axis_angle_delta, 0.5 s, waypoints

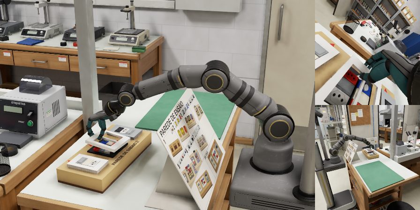R 692 93 103, 13 6 -99, 99 -10 12, 19, tips 13 23 104, 18 54 105, 3 55 105. Base. Camera 31 1340 793, 29 -88 -38, -95 -32 0

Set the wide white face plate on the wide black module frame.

position: -0.1 -0.1 -0.1; gripper: 0.4; thumb: 0.2 1.7 -0.5; index: -0.1 -1.3 -0.4; middle: 0.0 -0.6 -0.2
base: 0.0 0.0 0.0
